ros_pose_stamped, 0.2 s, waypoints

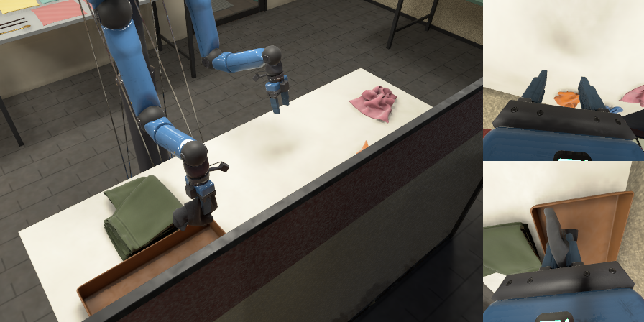R 535 -420 214, 11 -4 -99, 94 -32 12, 14. L 502 181 228, 26 -2 -97, 9 100 0, 62. Base. Camera 1085 -1089 1246, -38 62 -69, 85 52 0
right_pose: {position: {x: 0.5347, y: -0.4204, z: 0.2140}, orientation: {x: 0.811, y: 0.582, z: 0.033, w: 0.049}}
right_gripper: {position: 0.0139}
left_pose: {position: {x: 0.5020, y: 0.1811, z: 0.2282}, orientation: {x: 0.043, y: 0.990, z: -0.004, w: 0.131}}
left_gripper: {position: 0.0619}
base: {forward: 0.0000, left: 0.0000, turn_left: 0.000}

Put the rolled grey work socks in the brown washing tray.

right_pose: {position: {x: 0.5352, y: -0.4190, z: 0.2145}, orientation: {x: 0.811, y: 0.582, z: 0.033, w: 0.050}}
right_gripper: {position: 0.0113}
left_pose: {position: {x: 0.5024, y: 0.1825, z: 0.2277}, orientation: {x: 0.043, y: 0.990, z: -0.005, w: 0.131}}
base: {forward: -0.0078, left: -0.0265, turn_left: -0.009}
